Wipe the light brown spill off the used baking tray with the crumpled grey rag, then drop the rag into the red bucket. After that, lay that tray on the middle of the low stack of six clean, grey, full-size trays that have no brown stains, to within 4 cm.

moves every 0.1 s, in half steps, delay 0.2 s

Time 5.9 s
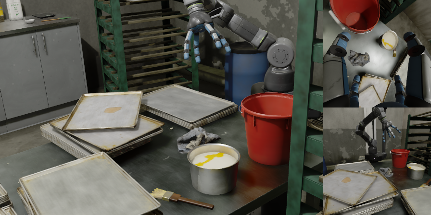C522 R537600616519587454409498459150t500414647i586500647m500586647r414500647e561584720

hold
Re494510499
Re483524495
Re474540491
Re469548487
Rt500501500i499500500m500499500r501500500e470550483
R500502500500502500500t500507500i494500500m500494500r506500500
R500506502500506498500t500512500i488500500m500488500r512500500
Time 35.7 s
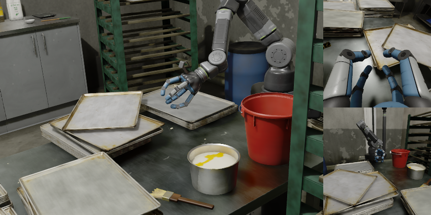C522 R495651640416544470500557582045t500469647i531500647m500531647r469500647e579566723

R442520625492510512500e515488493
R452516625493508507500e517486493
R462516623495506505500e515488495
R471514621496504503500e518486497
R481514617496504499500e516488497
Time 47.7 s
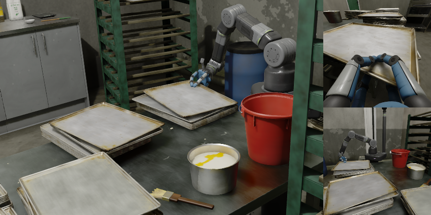C522 R533686770443524422454570555006t500489645i511498646m499512647r489502646e585596770

Rt500485501i516501501m500517500r484499501
Ri511501501
Rt500496500m500506500
Rt500498500r497500500
hold
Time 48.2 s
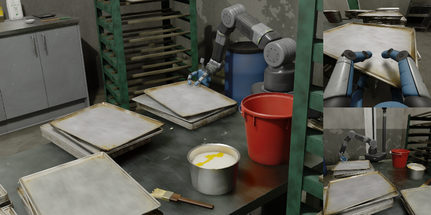C522 R533686770443524422454569555044t500471646i529500647m500530646r471500646e585596769

R502498502
R505498505
R515496514502500498500i501500500
R525496524506500497500
R537496534507498495500
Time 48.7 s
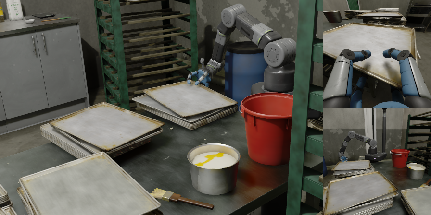C522 R533685771443524422454569555045t500469646i530500647m500530646r469500646e586596770

R544496541511498494500
R546494540513498494500
R544490539515500491500
R534482530516500489500
R522472520520500486500
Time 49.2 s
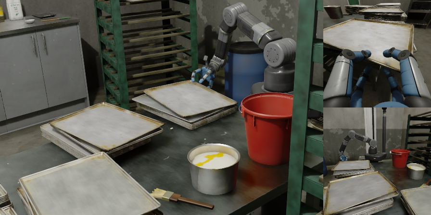C522 R541685778444531423456567559045t500469646i531500647m500530646r469500646e588593770

R512468510520500486500
R505470503516500489500
R502480502511500492500
hold
R500496500
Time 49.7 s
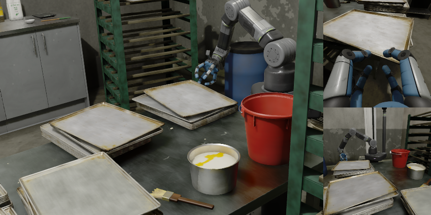C522 R545679782447546428462563568045t500469646i531500647m500530646r469500646e589584764

hold
hold
R496500499
R489500496
R480500493
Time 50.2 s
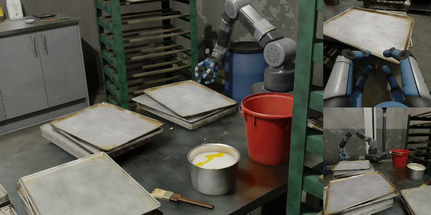C522 R545679782448547429462562569045t500469646i531500647m500530646r469500646e589584764

R472502491
R464500490e493500497
R459500489
R455498490
R455500490
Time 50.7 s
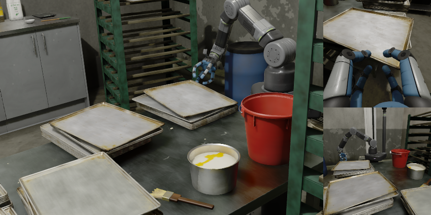C522 R540679780448547429462562568045t500469646i531500647m500530646r469500646e588584763

R455500490
R455500490
R453498490m501500501
R453498490
R457500490
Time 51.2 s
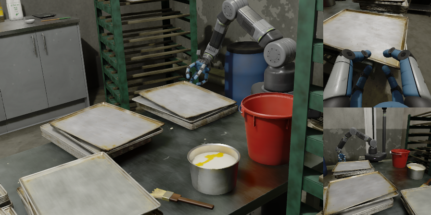C522 R531679778448547429462562568045t500469646i531500647m499530646r469500646e585585761

R459500489m501501500
R466500492
R475500494
Rm501501500
hold
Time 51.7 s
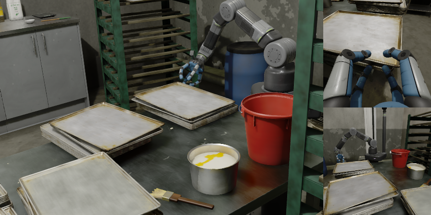C522 R523679776448547429462562568045t500469646i531500647m500531647r469500646e582586760

hold
hold
R505498507m499500500
R511496518
R521488535502500500500
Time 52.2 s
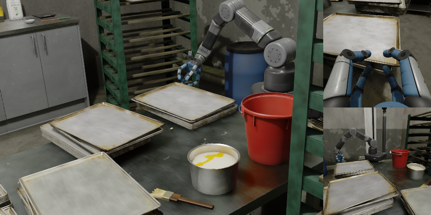C522 R521679776448547429462562568045t500469646i531500647m500531647r469500646e582586760

R525476548506502501500
R521450557511504502500
R511428559515506503500
R502412557517508505500
R500410553517508505500
